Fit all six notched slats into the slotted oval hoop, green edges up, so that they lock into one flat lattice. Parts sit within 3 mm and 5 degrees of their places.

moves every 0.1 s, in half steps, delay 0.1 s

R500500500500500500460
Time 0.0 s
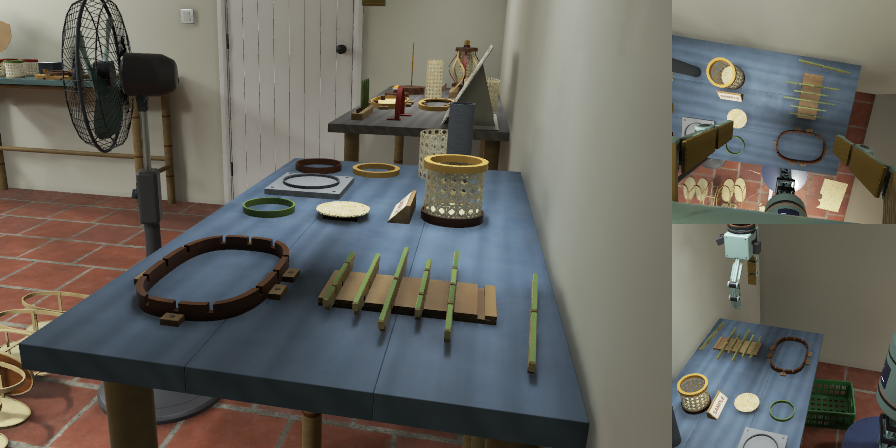C517 R509492452500600500478500402176e409344458

R503512495500492500460
R512530485500480500460
R524558471500462500500
R533582459500446500460
R540596450500438500460
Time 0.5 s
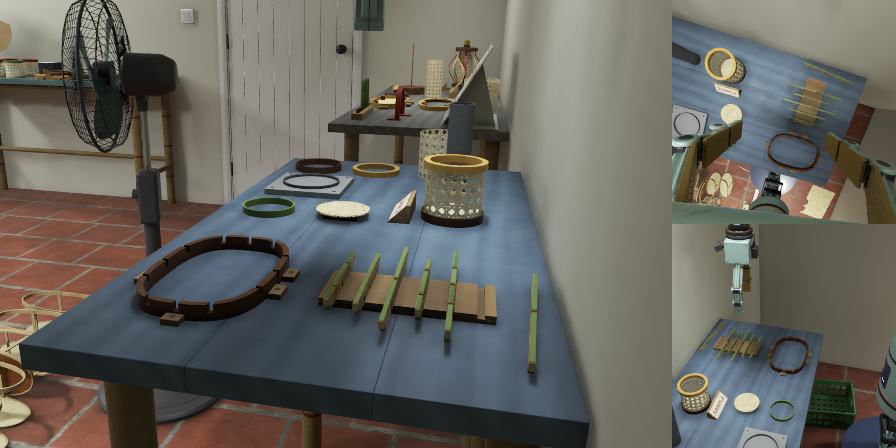C517 R513502447499600500503500400138e418349455

R540600448500434498460
R542600449499434498460
R540598448499434496460
R542600449499434496460
R541600446499432496460
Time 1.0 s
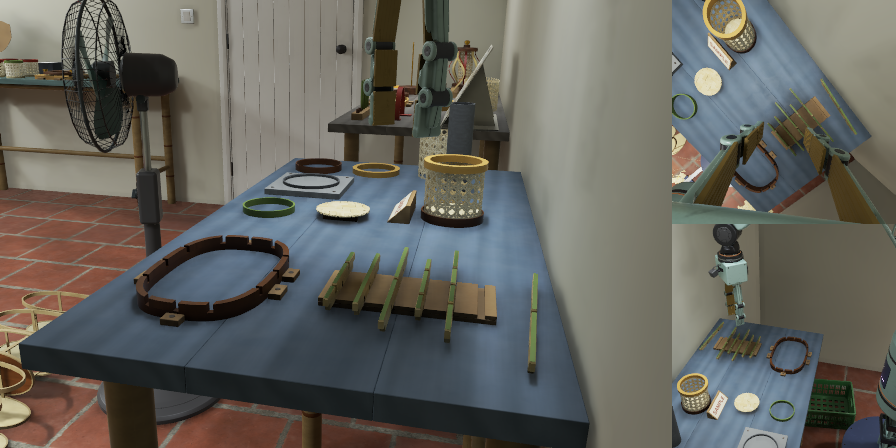C517 R522525435498600501553502415073e434361448

R543600447497432495460
R540600448497432495467
R540596450499436496500
R537594454499442498500
R530578464497454497500
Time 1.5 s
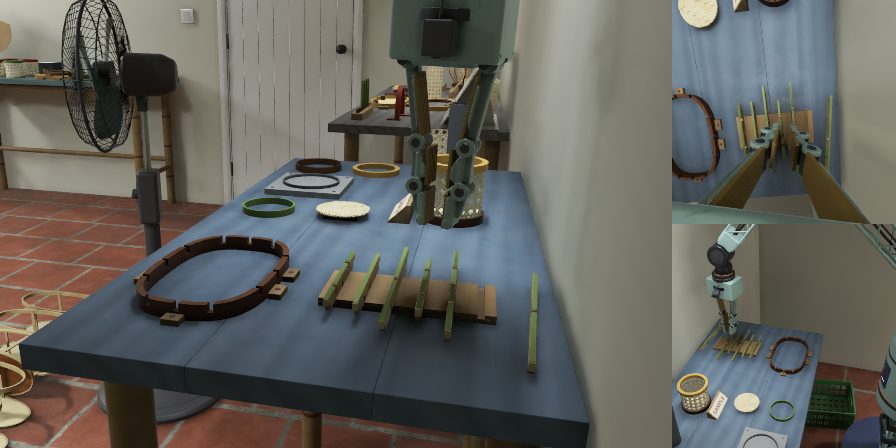C517 R533553421498600501593502464018e456383437

R518554478497472495500
R509528490497486495500
R503514497
R500508500
R500502500
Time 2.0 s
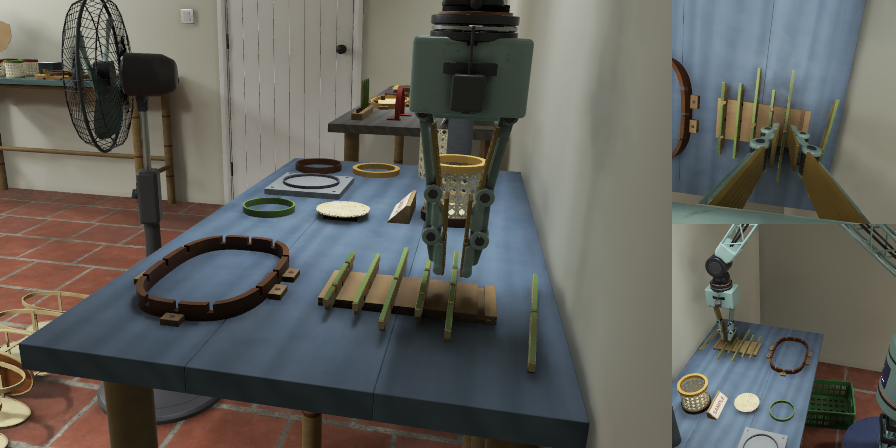C517 R536561418499600500597501477018e460388435

hold
hold
hold
R500502500
R502508500
R504514501
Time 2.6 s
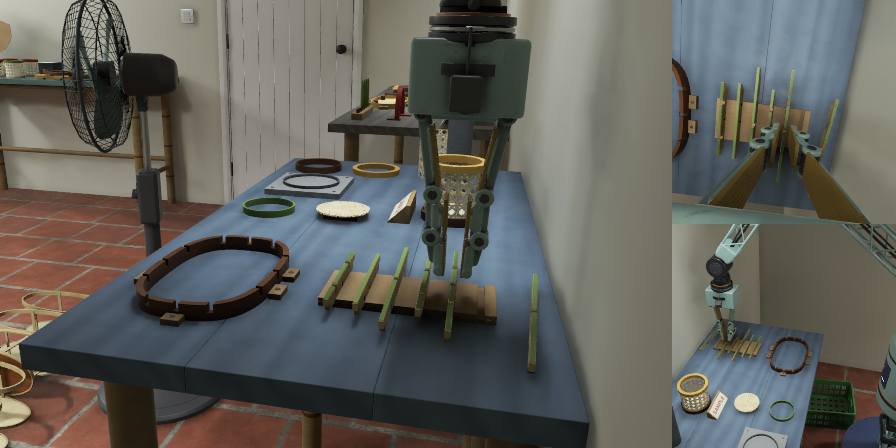C517 R536561418500600500597500477018e460388435

R504522501
R502524500
R500522500
R500518500
R500512500
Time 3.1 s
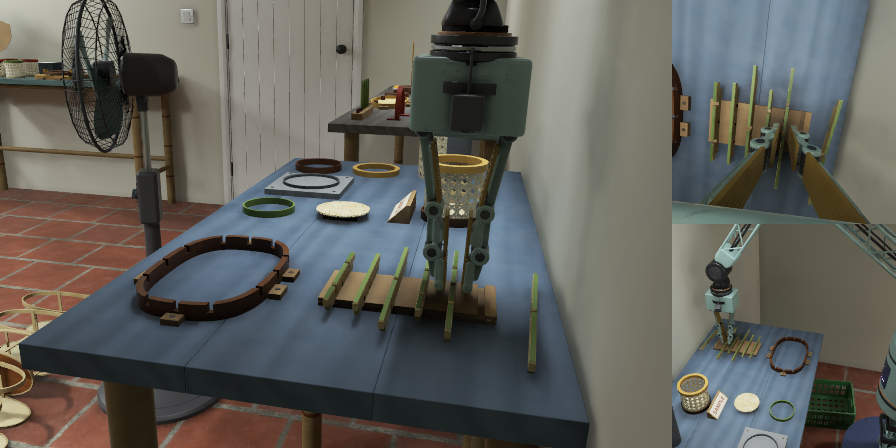C517 R536566418499600500597500477018e462391435

hold
hold
R500500500500500500482
hold
hold
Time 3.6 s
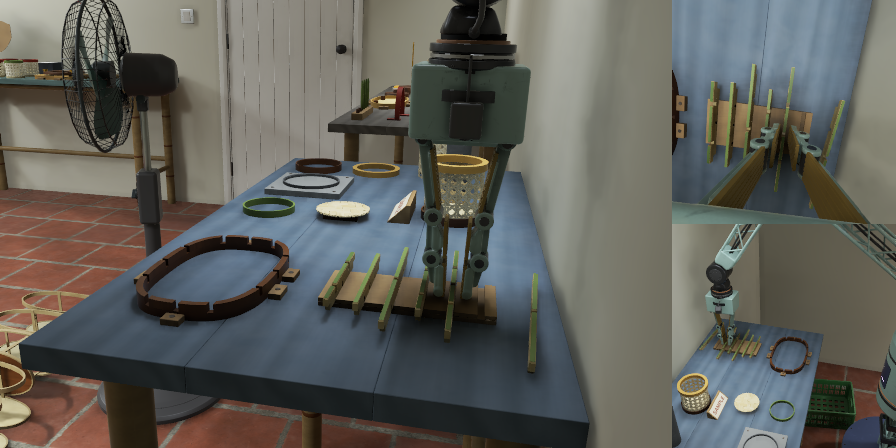C517 R536568418500600500597500477012e463392435

hold
hold
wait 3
R500488500
R496476501
R478464505
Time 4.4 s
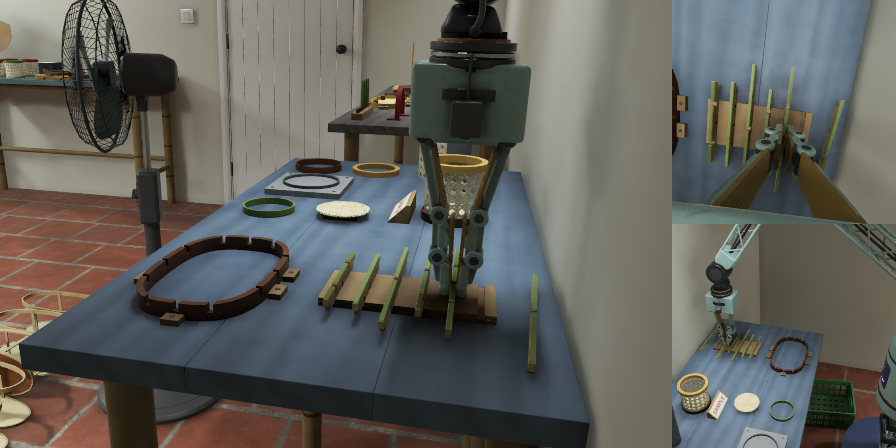C517 R536567418500600500597500477005e463392435

R456464511
R419470518
R388482525
R371492529501500502500
R366498532
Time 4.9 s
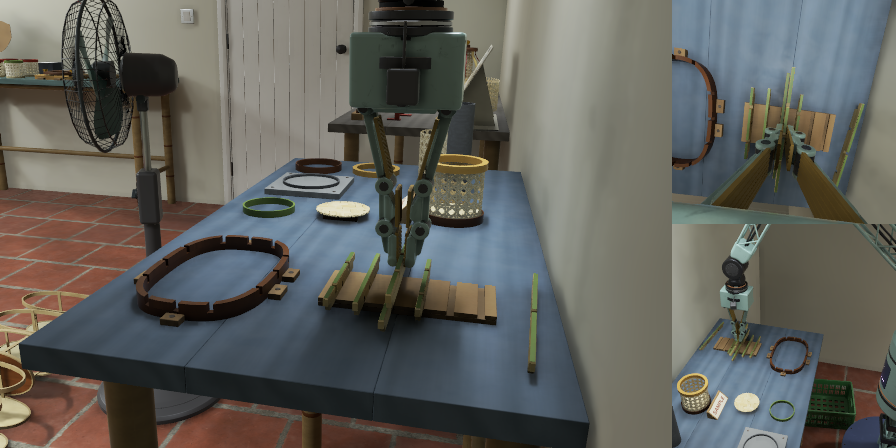C517 R518560422502600499597498477005e453380437

R364500531
R366500530
R364500529
R368502530
R379506529
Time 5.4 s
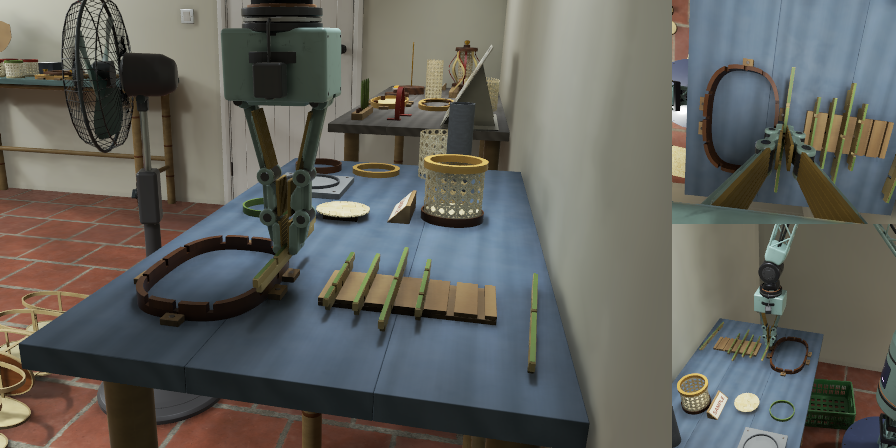C517 R484560430502600499597498477005e440367440

R395508525
R430512515
R461512508
R487514503
R498512500
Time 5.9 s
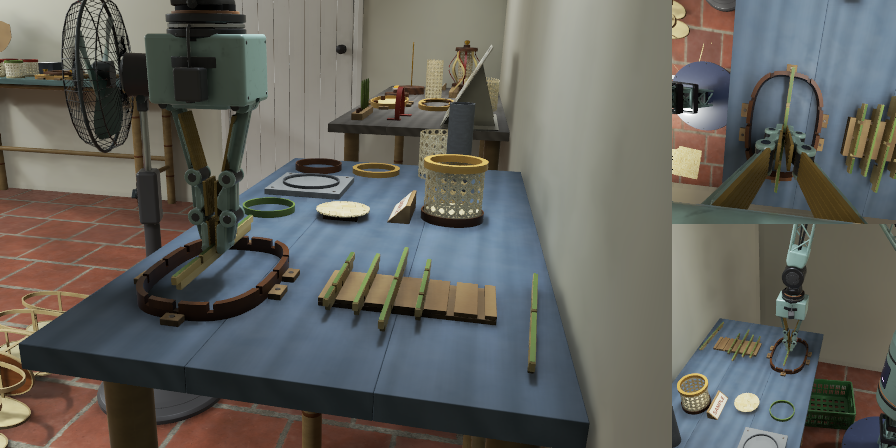C517 R464562435501600500597499477005e435362441

R502508500
R500504500
hold
hold
hold
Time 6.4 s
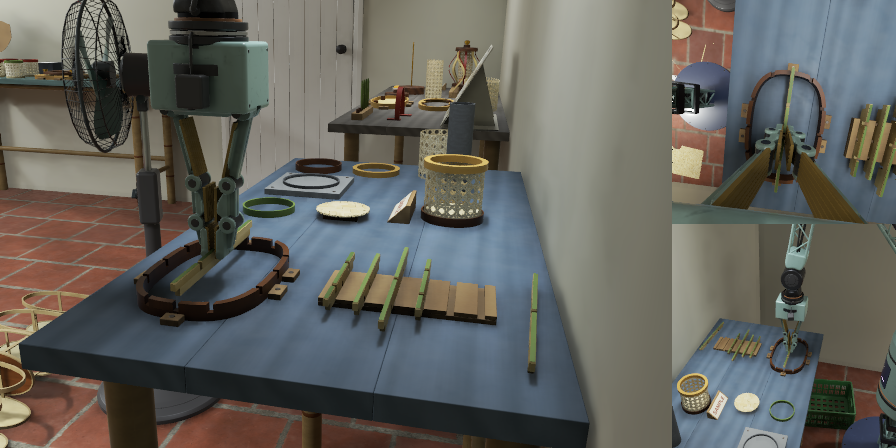C517 R464563435500600500597500477005e437364441

hold
R500506500
R500510500
R500512500
R500512500
R500512500
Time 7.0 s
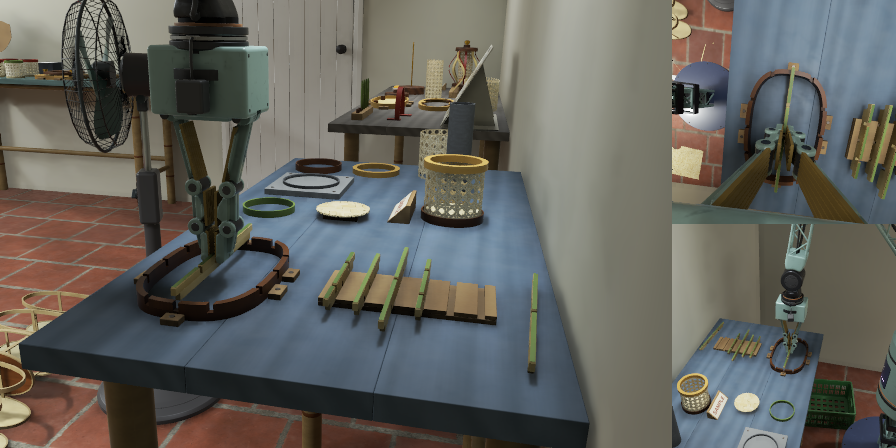C517 R464565435500600500597500477005e439365440

R500512500
R500512500
R500512500
R500512500
R500510500
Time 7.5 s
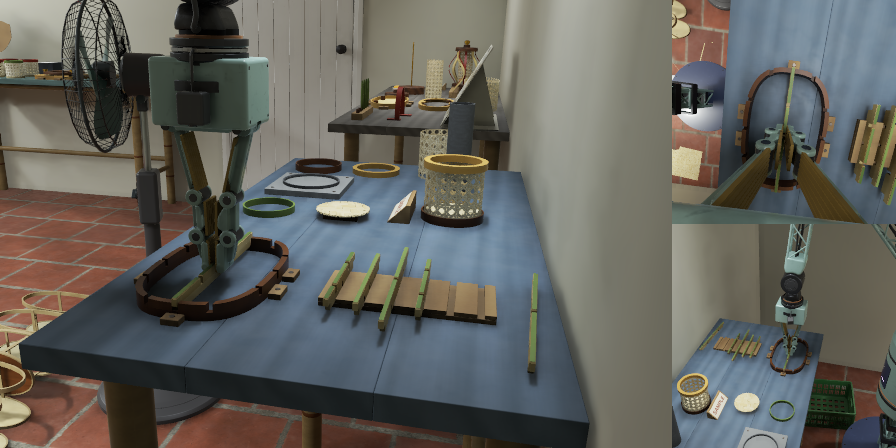C517 R464568435500600500597500477005e442368440

R500510500
hold
R500500500
hold
hold
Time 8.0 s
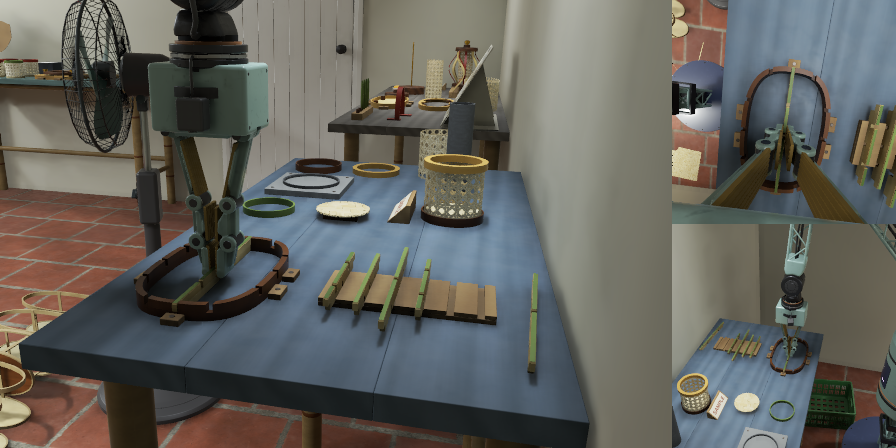C517 R464570435500600500597500477005e443369440

hold
hold
hold
R500500500500500500512
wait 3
R500498500
